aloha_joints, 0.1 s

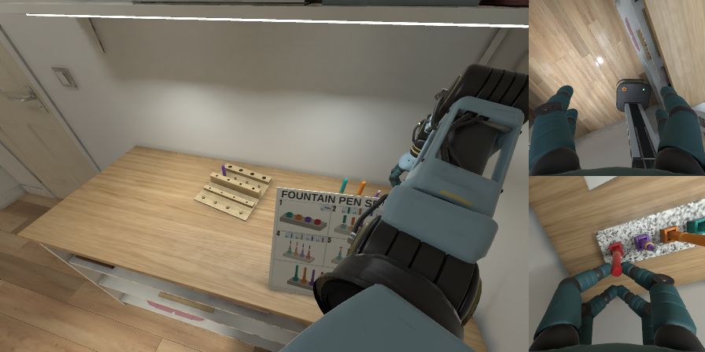R joints -5 118 -79 64 -6 54 84, 125 -753 142, 0 0 -100, 97 26 0, 7, tips 17 -12 130, 19 11 131, -19 5 130, -19 -4 130. L joints 116 42 -101 86 -71 98 -47, 509 213 340, 0 0 -100, 0 -100 0, 112, tips 19 66 131, 19 -66 131, -19 -66 131, -19 66 131. Torso joints 726. Base. Head -46 41. Camera 112 -62 634, 52 -54 -66, -72 -70 0
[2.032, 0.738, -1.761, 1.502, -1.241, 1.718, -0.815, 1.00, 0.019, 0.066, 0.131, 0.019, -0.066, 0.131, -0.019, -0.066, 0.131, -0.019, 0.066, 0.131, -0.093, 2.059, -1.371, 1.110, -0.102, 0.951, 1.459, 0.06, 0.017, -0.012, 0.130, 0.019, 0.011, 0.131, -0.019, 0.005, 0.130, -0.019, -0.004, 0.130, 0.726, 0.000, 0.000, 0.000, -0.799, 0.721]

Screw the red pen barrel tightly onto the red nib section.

[2.033, 0.738, -1.761, 1.503, -1.241, 1.719, -0.814, 1.00, 0.019, 0.066, 0.131, 0.019, -0.066, 0.131, -0.019, -0.066, 0.131, -0.019, 0.066, 0.131, -0.115, 2.063, -1.382, 1.116, -0.057, 0.940, 1.586, 0.00, 0.018, 0.013, 0.115, 0.018, -0.027, 0.103, -0.019, -0.028, 0.103, -0.019, 0.030, 0.103, 0.726, 0.000, 0.000, 0.000, -0.797, 0.721]
